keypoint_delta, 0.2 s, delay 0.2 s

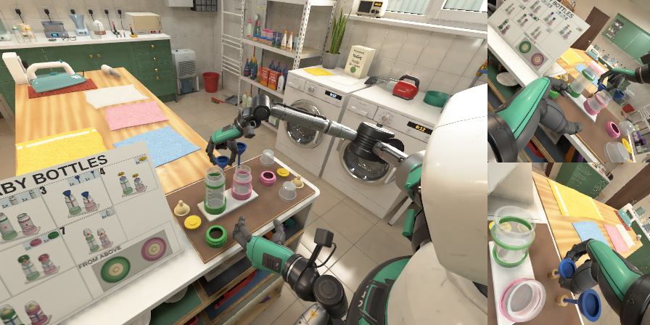R -43 454 591, -1 100 0, -99 -1 14, 32, tips 15 22 124, 24 69 125, 6 70 125, -10 40 62, -21 40 57. L 66 462 354, -2 34 94, 100 0 2, 70, tips 15 -4 125, 24 -89 126, 6 -90 126, -10 -40 66, -21 -39 60. Base. Camera 1420, 4 61 79, 100 -6 0

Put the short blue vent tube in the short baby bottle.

R506432494487500502516500497t501513497i499493499m500492497r500500496l500500497 L500500500505500500496500499t500500500i500500500m500500500r500500500l500500500 B500500500
